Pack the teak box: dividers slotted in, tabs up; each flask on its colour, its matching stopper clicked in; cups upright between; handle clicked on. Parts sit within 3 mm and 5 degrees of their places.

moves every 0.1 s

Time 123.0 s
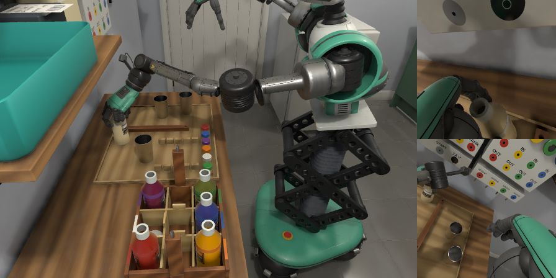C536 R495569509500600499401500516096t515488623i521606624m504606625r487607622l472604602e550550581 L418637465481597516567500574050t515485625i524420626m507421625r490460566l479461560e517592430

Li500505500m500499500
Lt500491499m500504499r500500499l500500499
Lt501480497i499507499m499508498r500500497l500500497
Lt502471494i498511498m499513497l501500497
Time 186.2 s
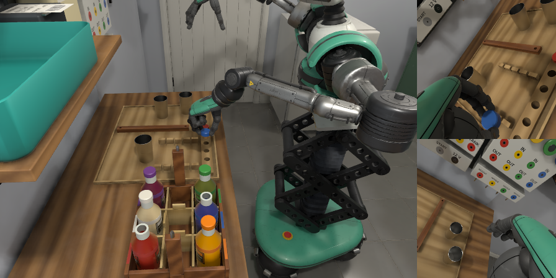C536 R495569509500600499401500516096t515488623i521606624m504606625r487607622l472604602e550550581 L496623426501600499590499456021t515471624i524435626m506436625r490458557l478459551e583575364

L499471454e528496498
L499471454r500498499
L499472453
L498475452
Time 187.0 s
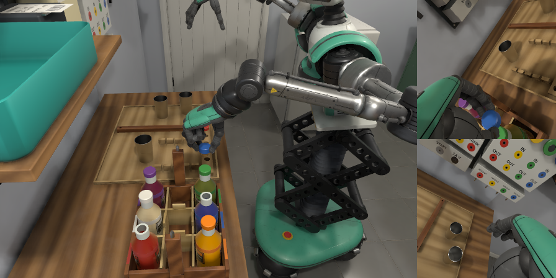C536 R495569509500600499401500516096t515488623i521606624m504606625r487607622l472604602e550550581 L496607383501600500589499455021t515471624i524435626m506436625r490457556l478458551e598573365

L500507449
L500511454
L500511462
L500511471
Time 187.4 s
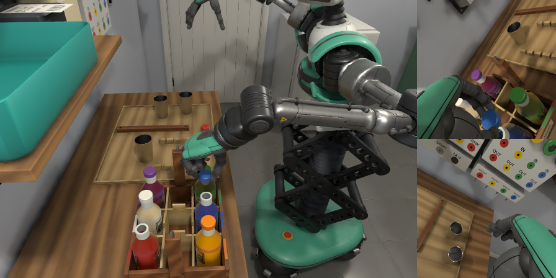C536 R495569509500600499401500516096t515488623i521606624m504606625r487607622l472604602e550550581 L496611365501600500589499455021t515471624i524435626m506436625r490457556l478458551e598574365

L500510482
L500510491
L500506497
hold
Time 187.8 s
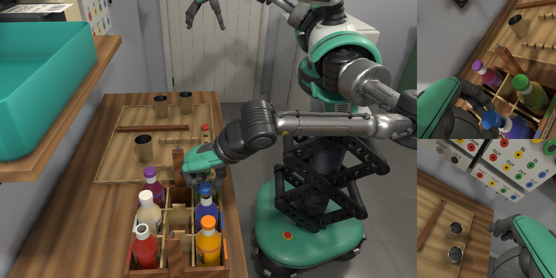C536 R495569509500600499401500516096t515488623i521606624m504606625r487607622l472604602e550550581 L497615361501600500589499455021t515471624i524435626m506436625r490457556l478458551e598574365

L501500500
hold
hold
L501501502
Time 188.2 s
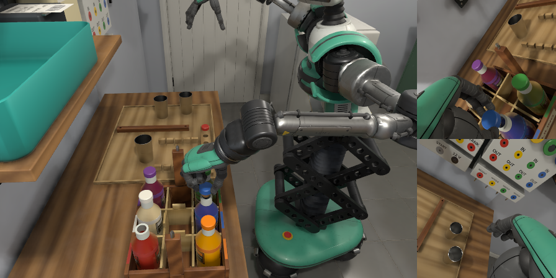C536 R495569509500600499401500516096t515488623i521606624m504606625r487607622l472604602e550550581 L497615361501600499589498455021t515471624i524435626m506436625r490457556l478458551e598574365

L502502503
L501503502
L501504500
L500505500
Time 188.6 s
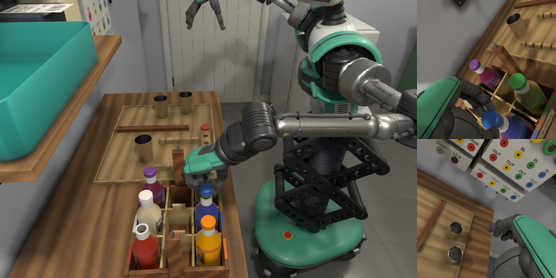C536 R495569509500600499401500516096t515488623i521606624m504606625r487607622l472604602e550550581 L497617362502600499589498455021t515471624i524435626m506436625r490457556l478458551e598574365

L500505500
L500503500
hold
hold
L500503499t503476491i498515495m500510496
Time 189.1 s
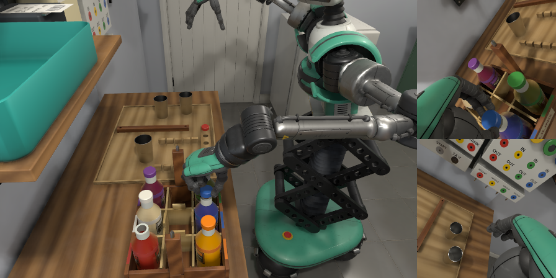C536 R495569509500600499401500516096t515488623i521606624m504606625r487607622l472604602e550550581 L497618362501600499589498455021t515471624i524435626m506436625r490457556l478458551e598574365

L500506499t505461481i497522491m500517492r500501501
L500509500t507453474i496527488m499522489
L500510500t507454473m499523488
L501514500t508453473i495528488r500499499
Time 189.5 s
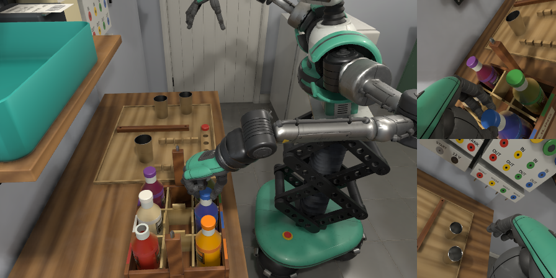C536 R495569509500600499401500516096t515488623i521606624m504606625r487607622l472604602e550550580 L497620361501600499590499455017t514469624i525436625m503438624r490458557l478458551e599574365

L500518499i493529487m504519490
L499520499t508454473i494527489
L499521499500500498500
L499521499
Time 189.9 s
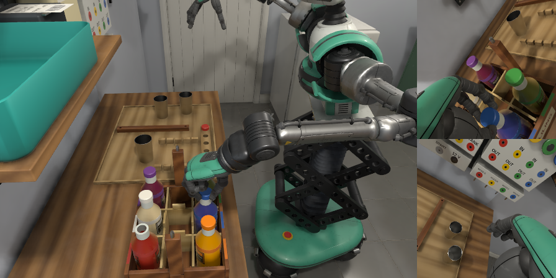C536 R496569510499600499401500516096t515488623i521606624m504606625r487607622l472604602e550550581 L497621361499600500590501456013t513466623i530436625m500441623r490457556l478458551e599574365

L499519500
L500512500t509457475i489524490
L500506500
L500502500
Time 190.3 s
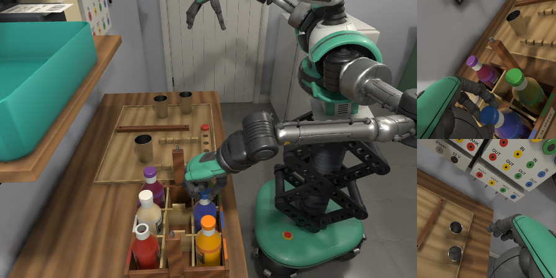C536 R495569510500600499401500516096t515488623i521606624m504606625r487607622l472604602e550550581 L497621361500600500590500456011t511464622i531435626m499440623r490457556l478458551e599574365

L500501500t507468484i491521492m505515492
L500501500t502489496i497508498m502505498
Lt500501500i501501500m500500499
L500501500t500502500i501500500m499500500
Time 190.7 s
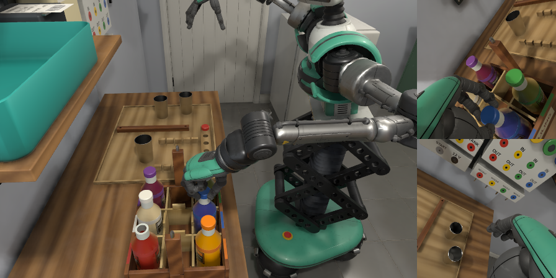C536 R495569509500600499401500516096t515488623i521606624m504606625r487607622l472604602e550550581 L497620361501600500590499456013t512465622i532434626m499439624r490457556l478458551e599574365

Lt500502500i500499500m499499500
Lt500502500i499498500m500498500
Lt501507500i498496499m501493500r500502502l500501501
L500500500t502515501i495491499m503485501r500503504l501503503
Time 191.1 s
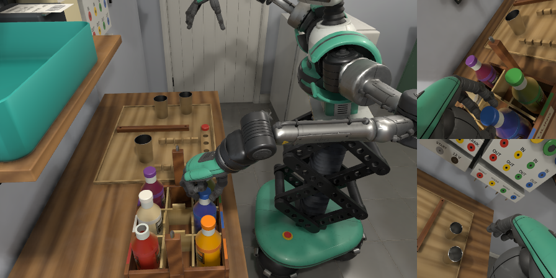C536 R495569509500600499401500516096t515488623i521606624m504606625r487607622l472604602e550550580 L497621361501600500590499456020t512468622i531431626m499436624r490457556l478459551e599574365

Lt503512502i492491499m505483501r500502507l501502505
Li495495500m505490501
Li497500500m504499500r500500503l500500502
Lm503504500r500500502l500500502
